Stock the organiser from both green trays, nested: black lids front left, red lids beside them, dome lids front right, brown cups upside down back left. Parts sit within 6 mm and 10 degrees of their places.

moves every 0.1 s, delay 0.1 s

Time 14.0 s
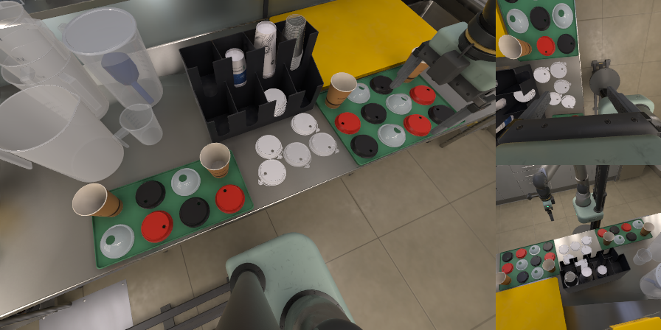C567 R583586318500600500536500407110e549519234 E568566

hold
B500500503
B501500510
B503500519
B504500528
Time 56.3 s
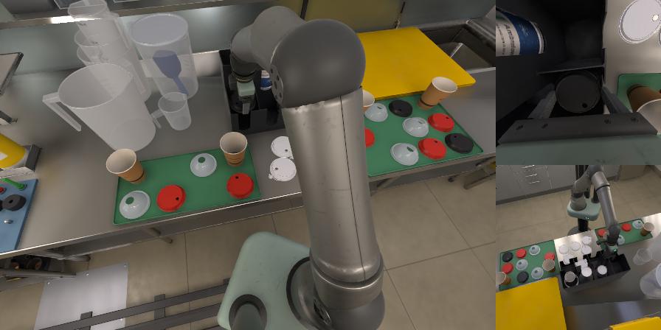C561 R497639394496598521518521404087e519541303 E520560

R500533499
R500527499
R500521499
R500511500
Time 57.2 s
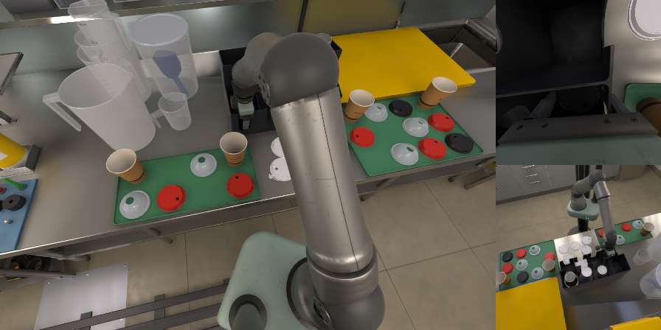C561 R497656393496598521518521404087e517547309 E520560

hold
hold
R501492498
R502478495
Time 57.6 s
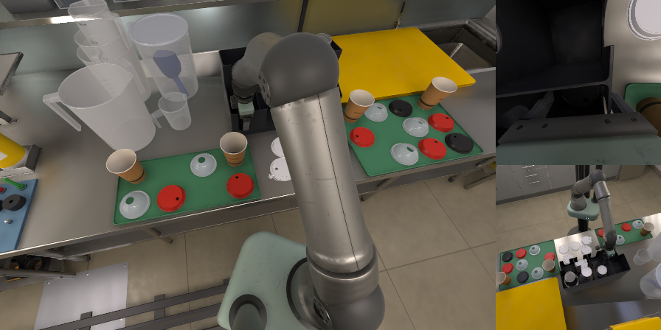C561 R497656393496598521518521404097e517547309 E520560

R502463492
R502454490
R502451485
R504453479500499499500
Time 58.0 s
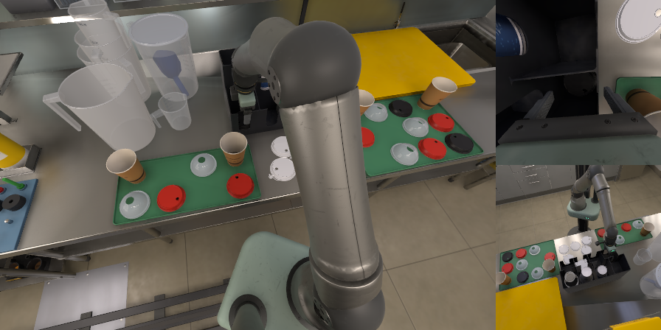C561 R498642390496598521518521404097e519539302 E520560

R510461472500498498500
R518472464500497497500
R530482466500495496500
R542491475499495496500
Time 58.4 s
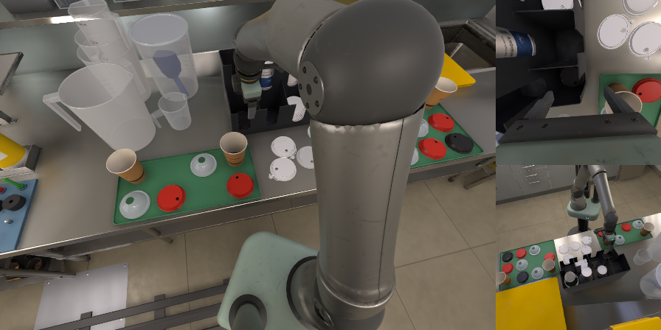C561 R503625378498598521522521405097e525529286 E520560

R550500486499495496500
R553505494500495496500
R553507499500496496500
R553507500500496497500
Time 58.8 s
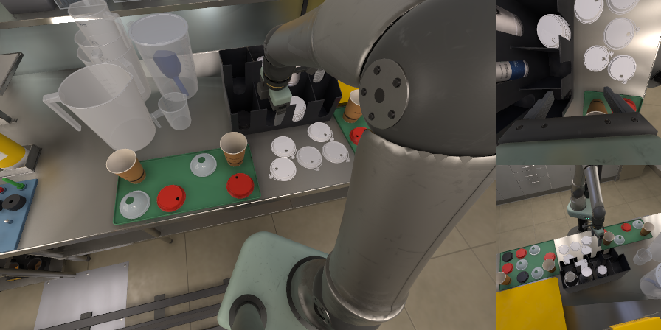C561 R523623370502598521531520407097e533524278 E520560

R553507501500496497500
R554508500500496496500
R554508501500495496500
R553508500500495497500
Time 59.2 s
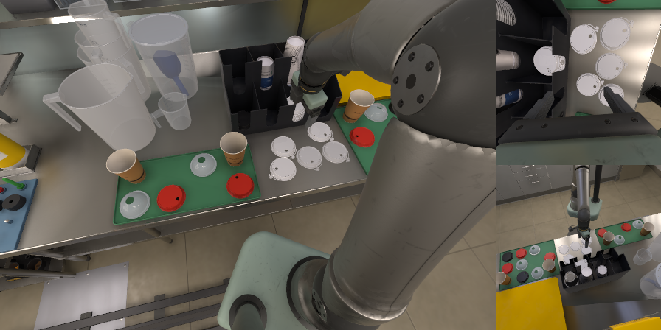C561 R547626370505597522537518409097e539524279 E520560

R553508500500496497500
R553507500501496496500
R553507500501496496500
R553507500500496497500
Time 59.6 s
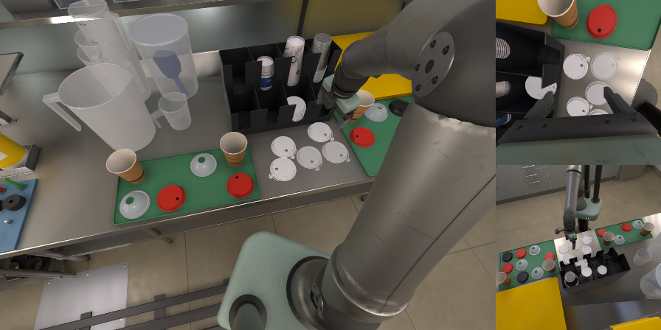C561 R570630370508597522545516412097e545525283 E520560

R553508501500496497500
R553507501501496496500
R553507501501496496500
R554507500500496497500
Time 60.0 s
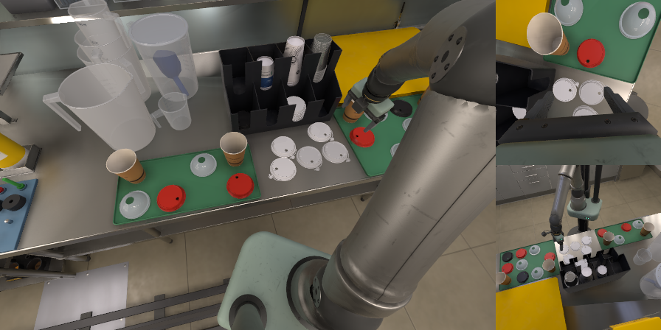C561 R594633370512597523551514415097e553527288 E520560

R554508500500495497500
R553507500501496496500
R553507500501496496500
R553507500500496497500
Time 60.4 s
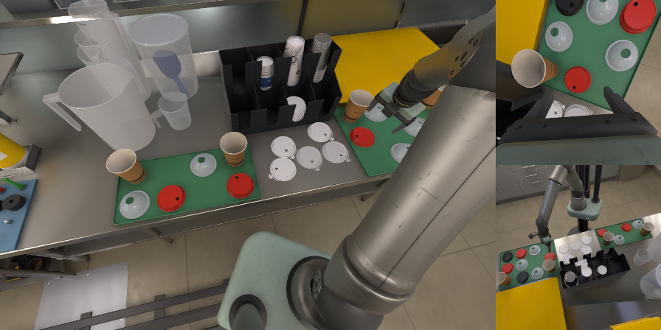C561 R617636370515596525557512419097e564532293 E520560

R553508501500496497500
R552508501501495496500
R553507500501495496500
R554507500501496496500
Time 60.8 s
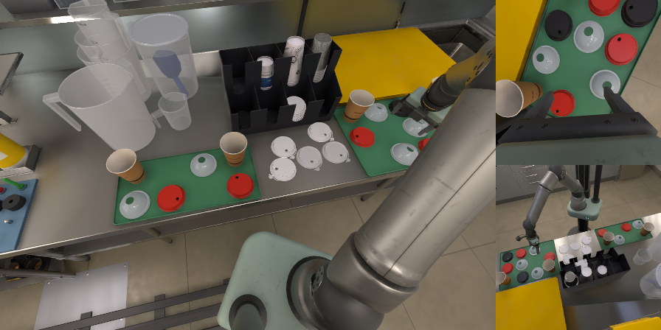C561 R641640369518595526564509423097e577539297 E520560

R553507501501496496500
R553507501500496497500
R553507501500496497500
R553508500501496496500
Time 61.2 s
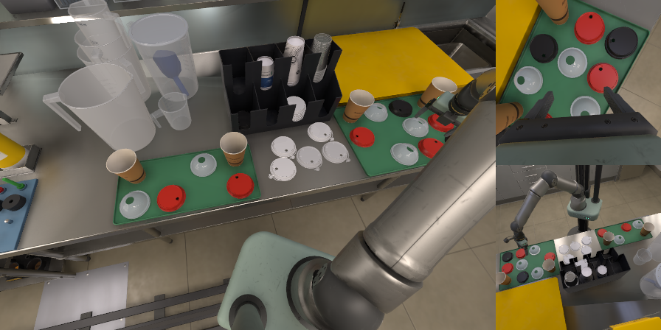C561 R664643369520594528569506428097e591549299 E520560

R553507500501496496500
R553507501501496497500
R553508501501496497500
R553508500501495496500
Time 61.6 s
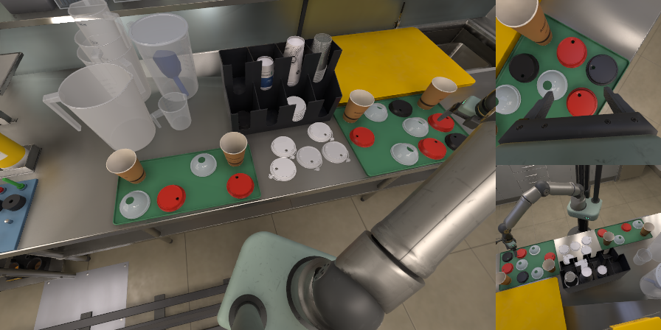C561 R688646369523593529574503432097e606564300 E520560

R544512501501496496500
R529518501
R515516501500499499500
R506508500
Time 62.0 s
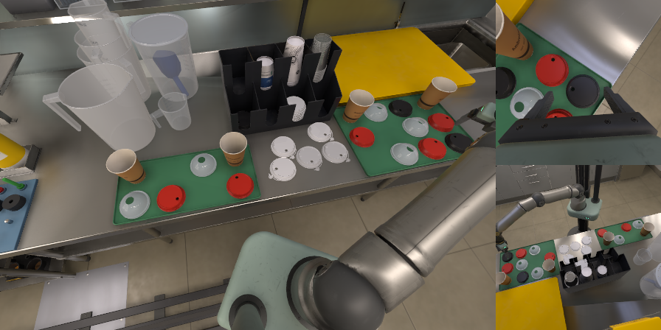C561 R706652369525592531577501436097e618585300 E520560

hold
hold
hold
R501510500500500500506
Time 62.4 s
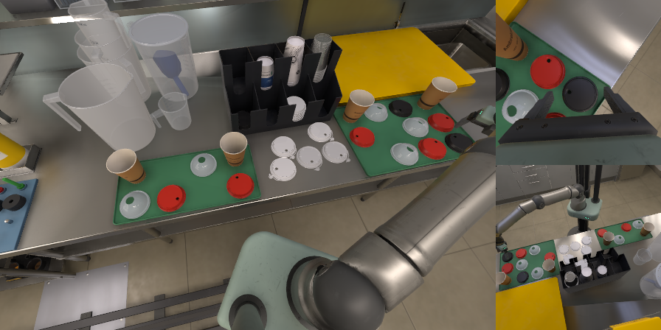C561 R708654369525592531578500437097e619588300 E520560

R502519501
R501524501
R500521500
R500518500
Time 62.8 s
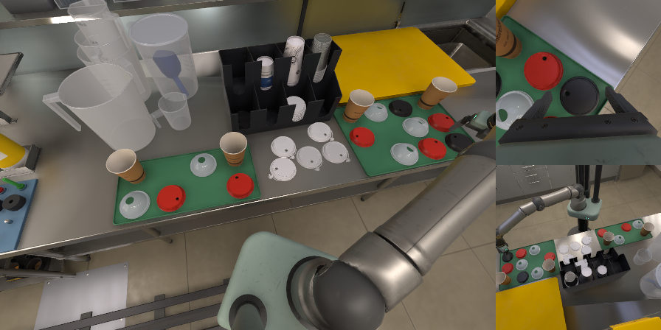C561 R708661369525592531578500437103e620592300 E520560

R501515500
R500509500
hold
hold
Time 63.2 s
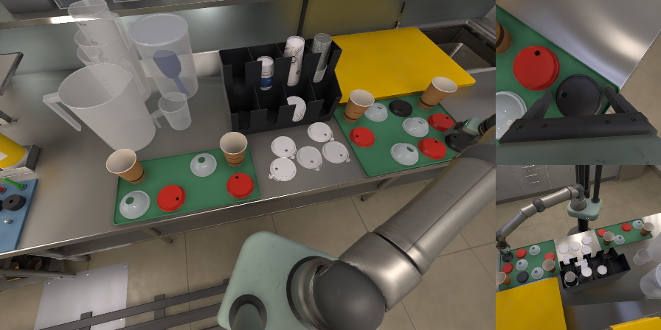C561 R708667369525592531578500437103e620595301 E520560

R500500500500500500486
hold
hold
hold
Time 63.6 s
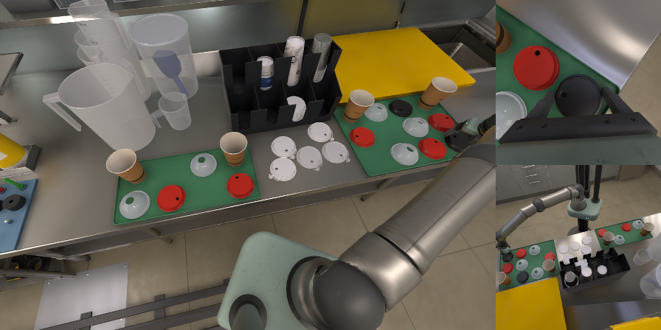C561 R708667369525592531578500437094e620595301 E520560

hold
R500498500500500500494
R500495500
R499484500
R496473501
R488471503
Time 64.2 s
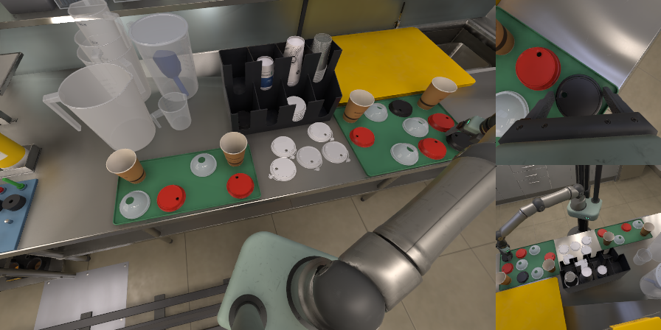C561 R708664369525592531578500437094e620593300 E520560

R478476505
R465486508
R456494510
R450499511
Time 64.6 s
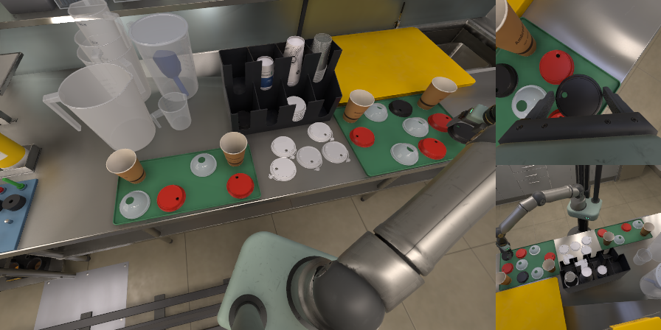C561 R699654372525591532577500437094e613577301 E520560

R449500511500500500500
R449500512
R448501512
R448501512
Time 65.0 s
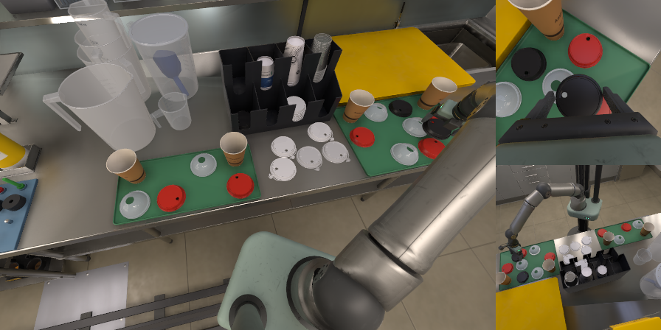C561 R677654377526591532578500437094e600562304 E520560

R450501511
R455505510
R462512509
R474521506
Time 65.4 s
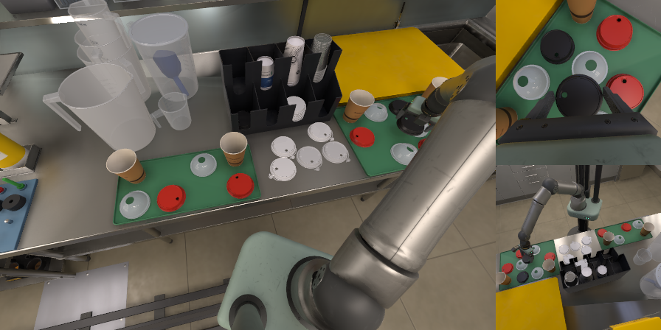C561 R655655382526591532578500437094e588553307 E520560

R486527503
R494524501
R498517501
R500509500
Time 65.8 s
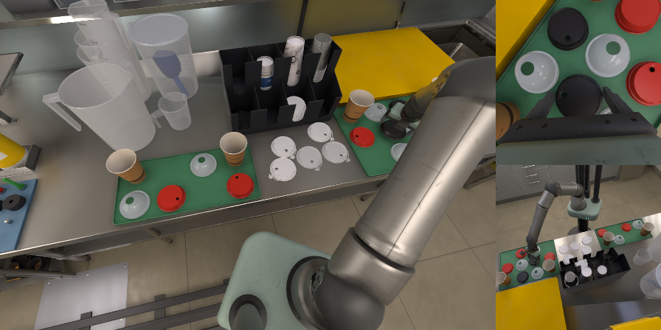C561 R647665384526591531578500437094e585556311 E520560

R501503500
hold
hold
R500500500500500500510
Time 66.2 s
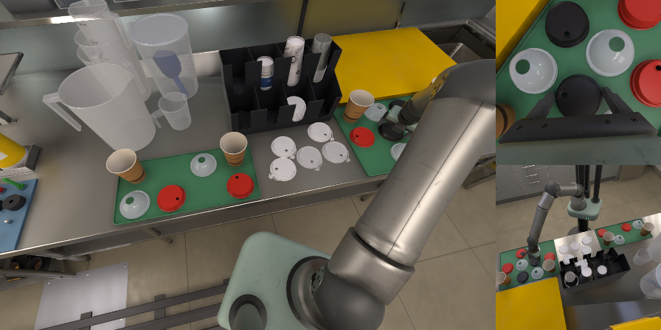C561 R647667384525591532578500437094e586557311 E520560

hold
hold
hold
R500500500499499501500
R499499500494497504500
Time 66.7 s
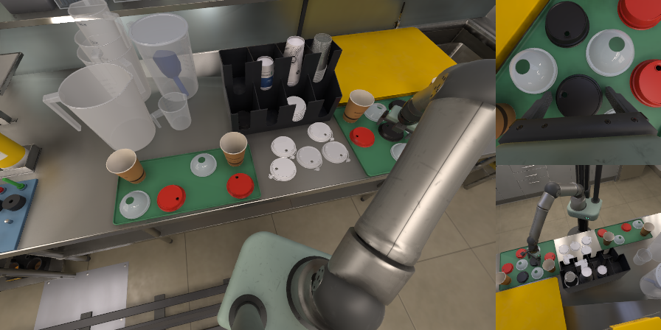C561 R647667384525591532578500437104e586557312 E520560

R499499499489494508500
R499501498485491513500
R499501497483489516500
R500501496486490515500
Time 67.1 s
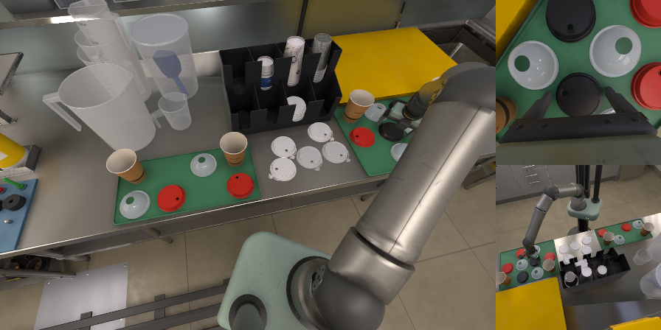C561 R647667384512597519583501444104e590563313 E520560

R499501496490493512500
R500501497494496506500
hold
hold
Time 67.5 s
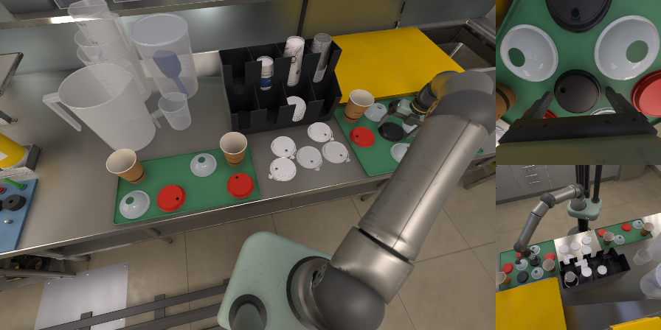C561 R647667382493600504588508453104e597574315 E520560

hold
R500500500500500501480
hold
hold
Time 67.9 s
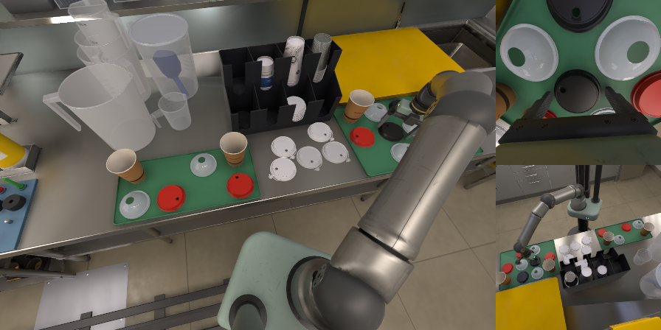C561 R647667382493600503588508453090e597575315 E520560

hold
hold
R500499500500500500494
R500496500
R500487500
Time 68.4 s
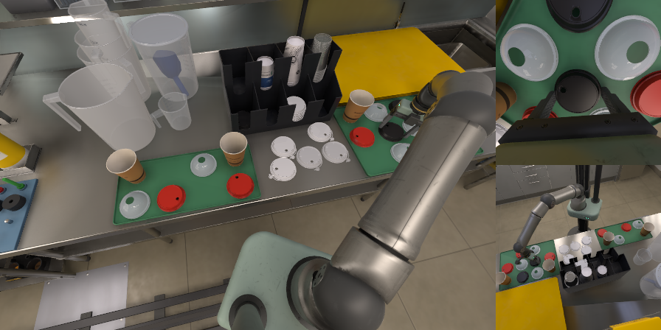C561 R647667382493600503588508453088e597574315 E520560

R500476500
R499463500
R498453500
R491451500500502500500
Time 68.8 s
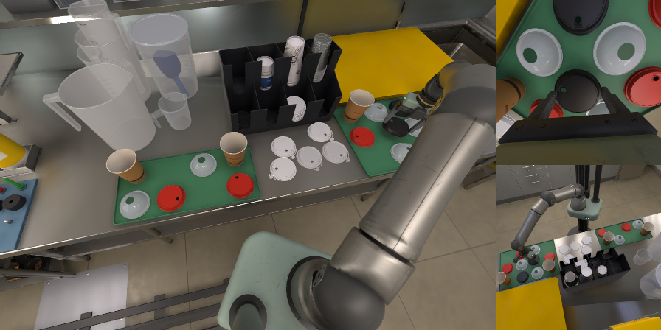C561 R647657382493600504588508453087e596570314 E520560

R482456499501503501500
R470465499501505501500
R461474498501507501500
R453485498502508502500
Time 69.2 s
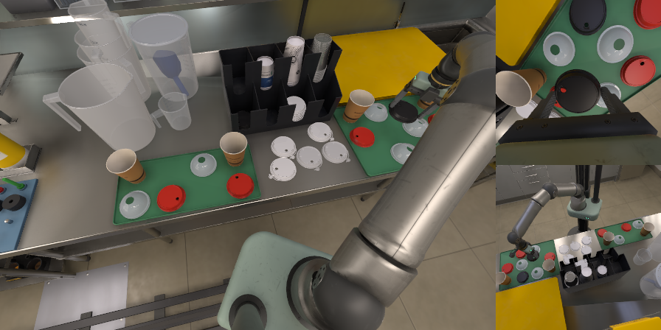C561 R639638382492600505585509449087e589558309 E520560

R449492497502509502500e468469488
R447495498502509502500
R447496498502509502500
R448496497502509502500
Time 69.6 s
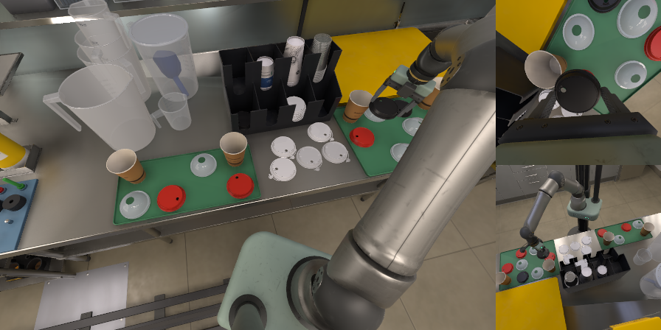C561 R617633381491599510578513438087e576544304 E520560

R447496498502509502500
R446496498502509502500
R447495498502509502500
R448495498502509502500
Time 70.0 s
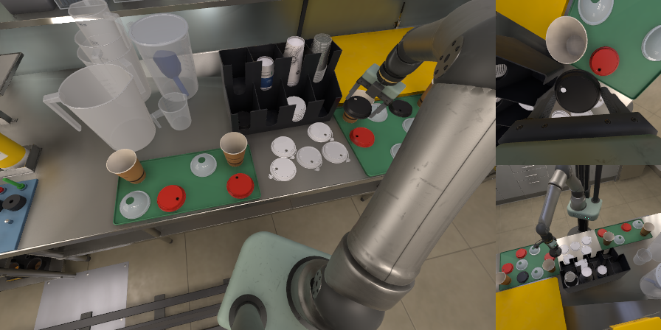C561 R593631381490599514568517429087e564535298 E520560

R448496498502509502500
R448496497503509502500
R447496497503509502500
R448496498502509502500
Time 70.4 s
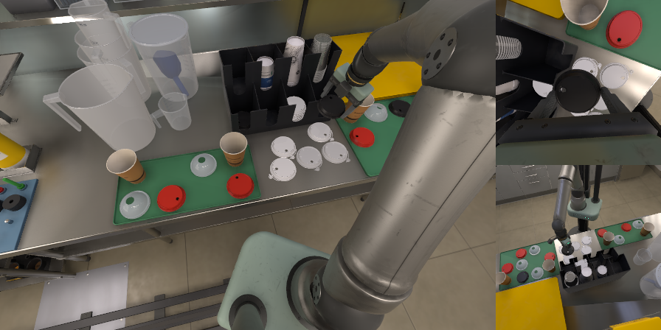C561 R570630380490598519557522420087e554530292 E520560

R448496498502508502500
R448495498502508502500
R448495497502509502500
R447496498502509502500
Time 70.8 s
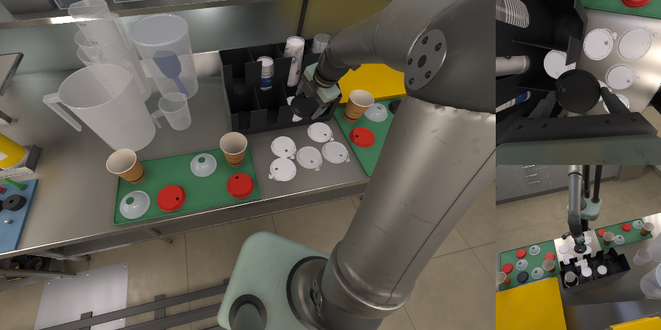C561 R547628379491597524545526414087e545527287 E520560

R448496497502509502500
R448496498503509502500
R448496498503509502500
R449496500502509502500
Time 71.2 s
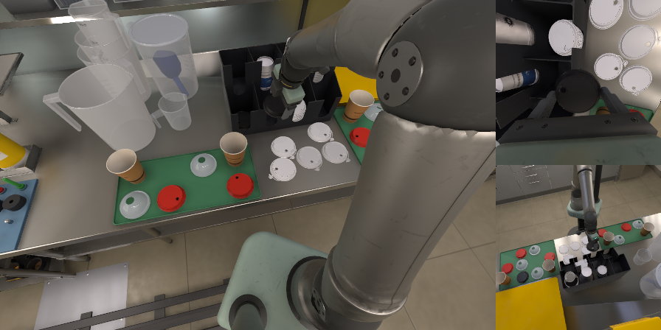C561 R524626379492595529532530410087e536525283 E520560

R452497505502508502500
R460500516502506501500
R470502526501504501500
R481503530501502501500
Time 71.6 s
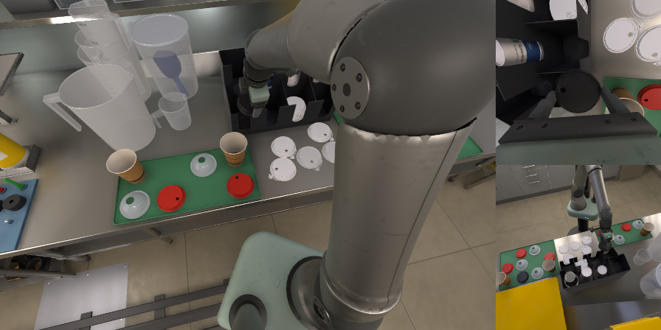C561 R503625382493594533520533408087e528527285 E520560

R489503527
R496502516
hold
R500499500
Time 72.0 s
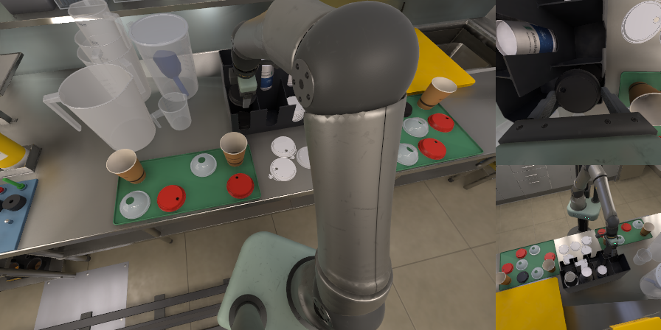C561 R498626392493594533518534408087e523533293 E520560

hold
R500502500499501500500
R500505502495501499500
R499510504491500498500
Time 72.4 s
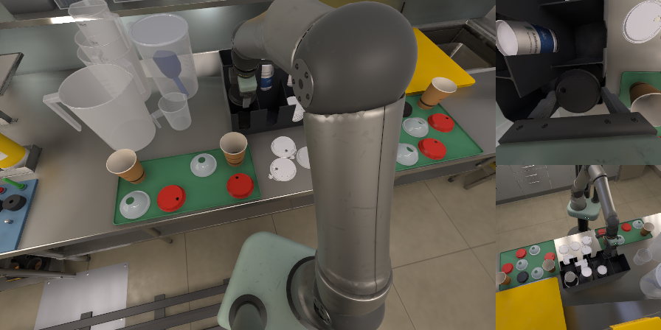C561 R498626393493594533518534408087e523533294 E520560

R499520504491500498500
R500528503493500499500
R500536501
R500540500
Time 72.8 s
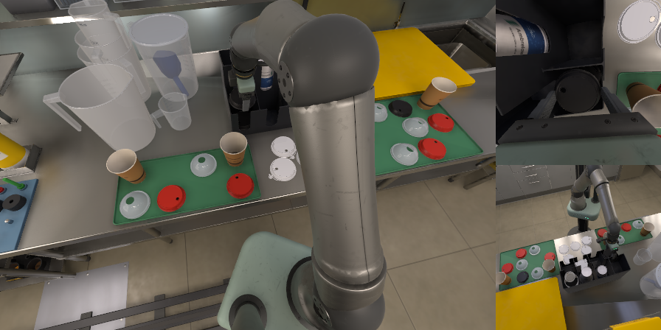C561 R498634394496598521518522404087e521539302 E520560

R500538499
R500534499
R500528499
R500521499
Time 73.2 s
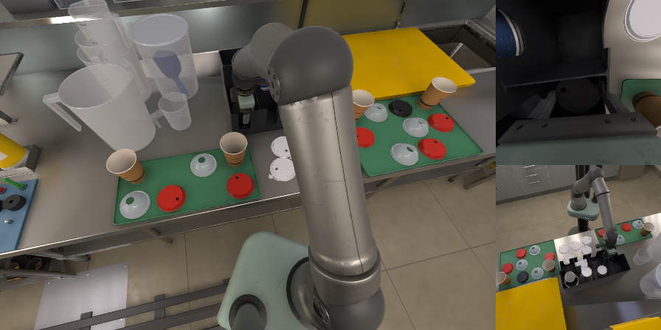C561 R498651394496598521518521404087e519545308 E520560

R500512500
hold
hold
hold
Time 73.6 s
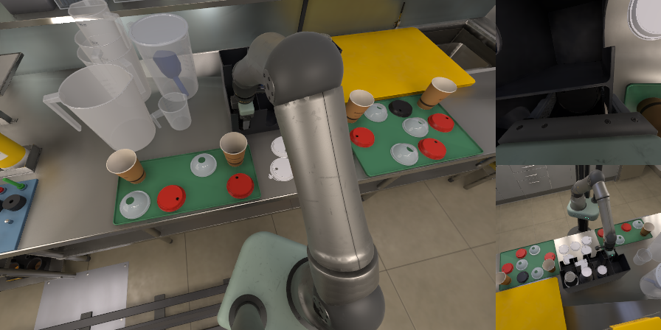C561 R497657394495598521518521404087e518547310 E520560

R501500500500500499510
hold
hold
hold
R500491498
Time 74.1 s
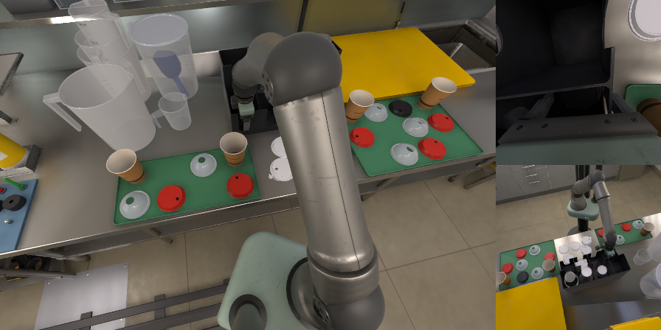C561 R498657394496598521518521404097e518547310 E520560

R500476495
R501462491
R502453489
R504450485500499500500
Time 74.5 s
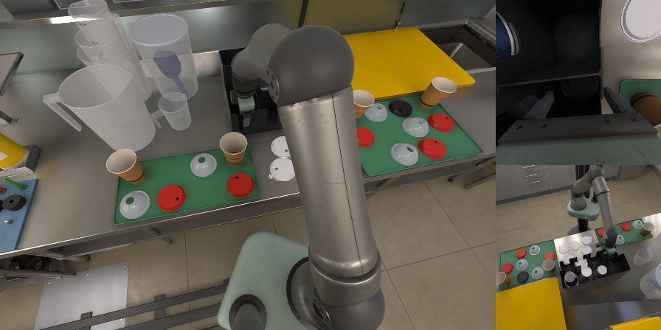C561 R498647392496598521518521404097e519542305 E520560

R506453477500498499500
R512461471500496497500
R522472466501493495500
R536483473501491494500
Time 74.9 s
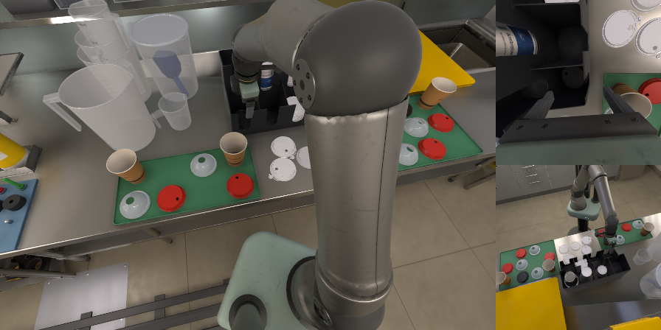C561 R501627382497598521522522405097e524531291 E520560

R547492489501491494500
R553500504501492495500
R554505511501492495500
R553506514501492495500
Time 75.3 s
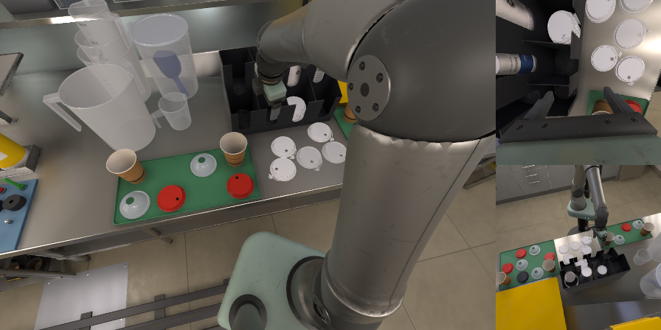C561 R520623376502597524536521409097e532525282 E520560

R553507516502493495500
R554506516502493495500
R553506515501493495500
R553506515501493495500
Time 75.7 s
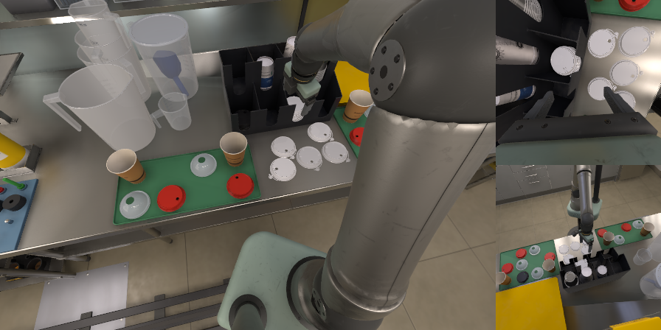C561 R543625382506596526548520415097e538527286 E520560

R553506515502492495500
R553506515502492496500
R552506516502493496500
R553506516502493495500
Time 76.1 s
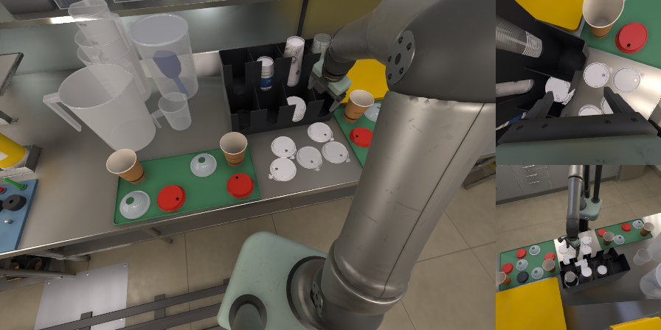C561 R567628388510595529559518421097e546530293 E520560

R553506515502493495500
R553506515502493495500
R552505516502493495500
R552505516502493495500
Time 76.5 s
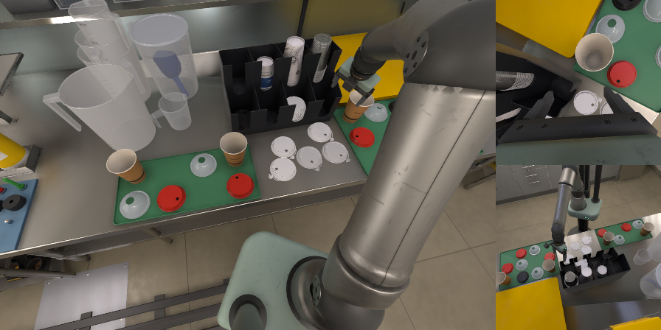C561 R590631395513594533569515429097e556535299 E520560

R553506515502493495500
R553506515502492495500
R552506515502492496500
R553506515502493496500
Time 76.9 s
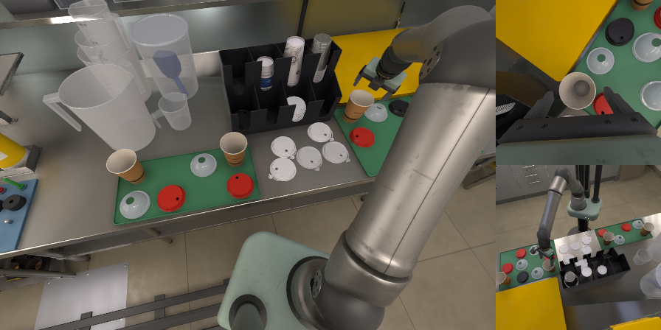C561 R614633401516592536577511438097e569542305 E520560

R553506515502493495500
R552506516502493495500
R552505516502493495500
R552506515502493495500
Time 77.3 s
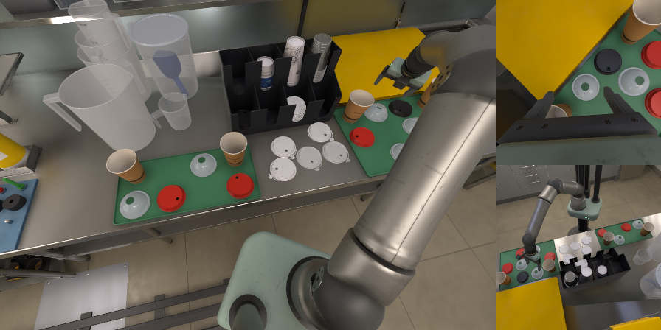C561 R637636408518590540584507447097e583554310 E520560

R552508515502492495500
R548516515502493496500
R541528513502495496500
R529534509502496497500
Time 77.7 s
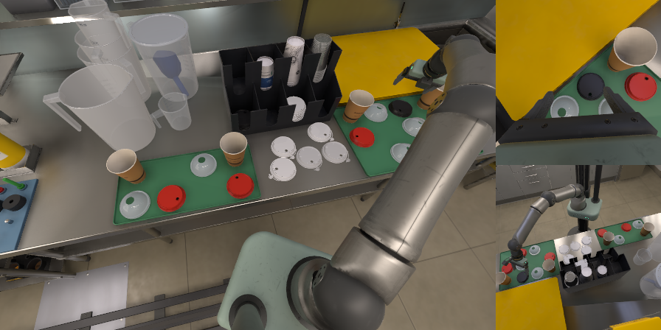C561 R660640414519588544590502457097e597574315 E520560

R516533505501498498500
R506524502
R501511502
hold
